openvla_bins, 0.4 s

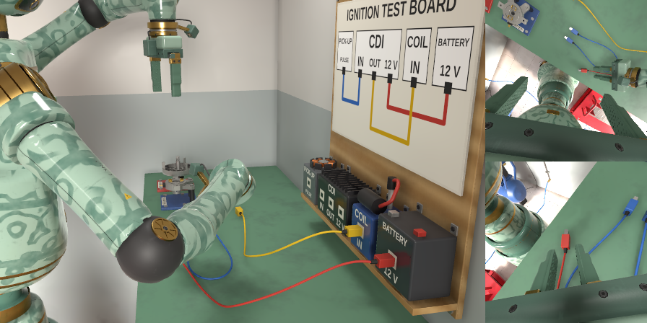R -137 160 1007, -56 57 60, 59 -23 78, 28. L -181 -172 1065, 1 96 26, 51 22 -83, 110. Base. Camera 1291, -1 -96 -26

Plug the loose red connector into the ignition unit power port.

128 133 129 128 128 128 65 128 128 128 128 128 128 255 128 128 128
